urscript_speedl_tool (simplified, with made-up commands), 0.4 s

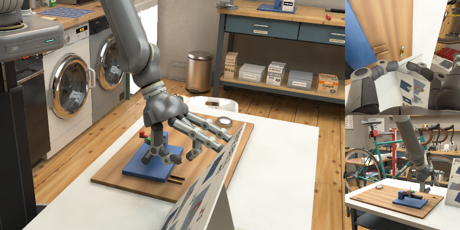R 53 526 884, 44 84 -32, 74 -54 -41, 18, tips 0 -22 158, 30 124 157, 0 19 160, -30 125 157. Camera 1478, 2 42 91, 100 -4 0

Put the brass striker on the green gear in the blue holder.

speedl(in_tool([-0.002, 0.023, 0.021, 0.28, 0.04, -0.01]), a=5)
rq_move(225)
set_thumb([0.000, 0.000, 0.000])
set_index([0.000, 0.000, 0.000])
set_middle([0.000, 0.000, 0.000])
set_ring([0.000, 0.000, 0.000])
